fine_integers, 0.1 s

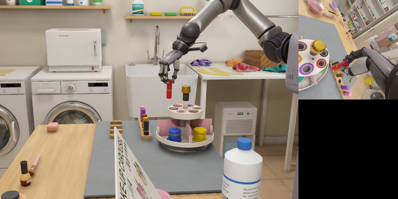R 531 -193 235, 1 0 -100, 98 20 1, 13, tips 13 26 105, 20 52 106, 5 52 105, -8 36 47. Base. Camera 1023 927 486, -33 -91 -26, -94 34 1
53123,-19298,23452,19850,24230,177,1308,1293,2594,10458,2031,5162,10576,504,5162,10532,-843,3569,4696,0,0,0

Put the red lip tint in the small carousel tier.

51963,-16516,23337,17140,26193,222,52,1355,3729,10089,1907,4538,10388,546,4593,10316,-840,3525,4729,-3,-11,-1
